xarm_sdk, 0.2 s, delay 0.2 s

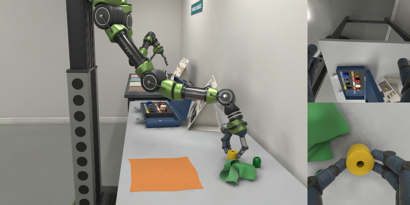R 648 -503 864, -3 4 -100, -57 82 5, 36, tips 0 -26 145, 12 28 147, -12 26 147. L 328 721 1112, 0 -20 -98, 100 0 0, 126, tips 0 75 145, 12 -74 147, -12 -74 147. Base. Camera 311 -1591 1351, -1 97 -24, 100 1 1
right.set_servo_cartesian([647.9, -503.4, 863.9, 177.2, 0.1, -145.2])
right.set_gripper_position(244)
right.move_thumb(0.0, -26.1, 145.1)
right.move_index(11.5, 27.8, 146.6)
right.move_middle(-11.5, 26.4, 146.5)
left.set_servo_cartesian([328.1, 721.0, 1112.2, 180.0, 11.8, 90.1])
left.set_gripper_position(850)
left.move_thumb(0.0, 75.2, 145.4)
left.move_index(11.5, -74.1, 146.5)
left.move_middle(-11.5, -74.1, 146.5)
base.move(0.0, 0.0, 0.0)

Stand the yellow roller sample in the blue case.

right.set_servo_cartesian([630.2, -480.9, 929.9, 177.3, 0.1, -143.7])
right.set_gripper_position(143)
right.move_thumb(0.0, -13.1, 141.0)
right.move_index(11.5, 15.3, 143.6)
right.move_middle(-11.5, 15.9, 143.5)
left.set_servo_cartesian([328.1, 720.9, 1112.3, 179.9, 11.8, 90.1])
base.move(-0.1, -0.1, 0.0)
